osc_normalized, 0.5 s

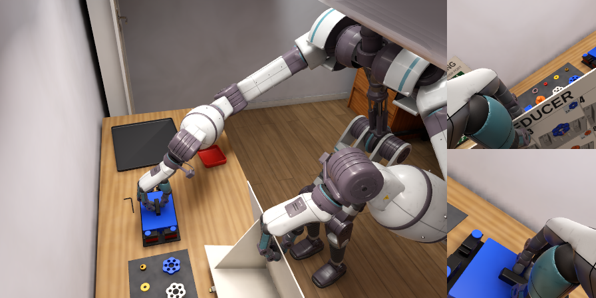R 894 -71 66, -1 0 -100, 97 -26 -1, 15, tips 21 38 153, 33 74 155, 8 74 154. L 754 403 296, 1 1 -100, -96 28 -1, 0, tips 22 -47 153, 30 -66 155, 7 -66 154. Base. Camera 1109 751 943, -40 -69 -61, -87 49 3

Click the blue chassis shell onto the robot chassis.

[-0.132, -0.276, 0.324, 0.000, 0.000, 0.000, 0.22, 0.000, -0.100, 0.005, 0.004, 0.115, 0.000, 0.000, 0.112, 0.000, 0.000, 0.000, 0.000, 0.000, 0.000, 0.000, 1.00, 0.000, 0.000, 0.000, 0.000, 0.000, 0.000, 0.000, 0.000, 0.000, 0.000, 0.000, 0.000]
